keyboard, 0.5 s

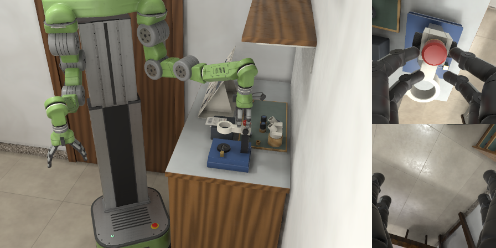R -515 1032 1336, 0 100 0, 95 0 30, 126, tips 18 -74 147, 18 74 147, -18 74 147, -18 -74 147. L 237 935 1464, 0 100 0, -2 0 -100, 39, tips 19 28 147, 18 -27 147, -18 -22 145, -18 22 145. Base. Camera 1155, -1 54 84, 100 1 0

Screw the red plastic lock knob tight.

L> s3 q10 x3 thumb -1 -1 0 index 0 1 0 middle 0 -2 0 ring 0 2 0
